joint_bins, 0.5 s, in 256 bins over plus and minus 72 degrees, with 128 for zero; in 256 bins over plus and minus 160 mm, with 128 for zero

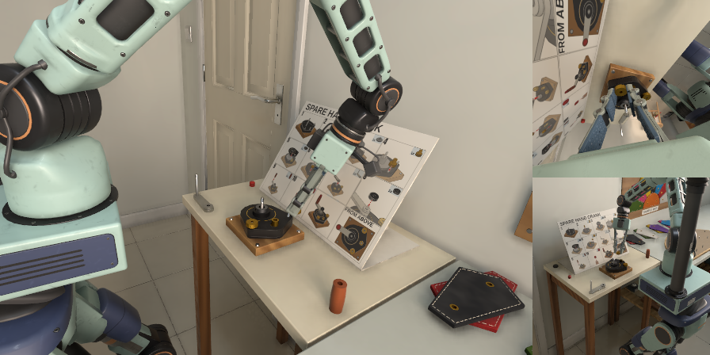R joints 41 45 39 99 -10 62 -129, 455 -18 96, -27 33 -90, -78 -62 0, 24. Torso joints 351. Base. Camera 88 -520 416, 45 80 -39, 88 -47 5

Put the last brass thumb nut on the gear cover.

122 131 129 126 126 128 129 1 128 128 128 128
